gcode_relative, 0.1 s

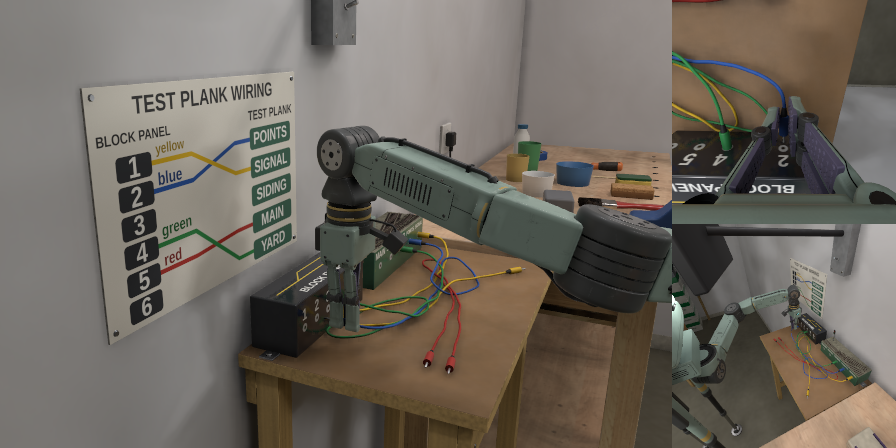R 767 207 914, 0 0 -100, -2 100 0, 10. Base. Camera 409 970 1304, 43 -86 -28, -90 -44 0

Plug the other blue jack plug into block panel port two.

G91 G1 X0.0 Y0.0 Z0.0 A0.0 B0.0 C0.0 S0.5
